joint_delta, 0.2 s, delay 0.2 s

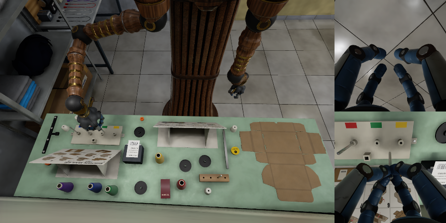R joints 102 73 -104 111 70 -84 -33, 440 -617 971, 0 1 -100, 71 71 1, 1, tips 0 -9 178, 10 -1 177, 0 12 179, -10 0 178. L joints 91 -1 49 51 1 -50 -51, -178 441 425, 0 0 -100, 0 -100 0, 30, tips 0 24 178, 25 0 179, 0 -25 179, -25 0 179. Torso joints 474. Base. Camera 845 -108 1975, -46 -7 -89, -6 100 -5

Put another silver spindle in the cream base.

R520482481432483535426499t500523484i468505475m499465473r533500474 L501501501499499501500501t500501500i500500500r500500500 B500500500
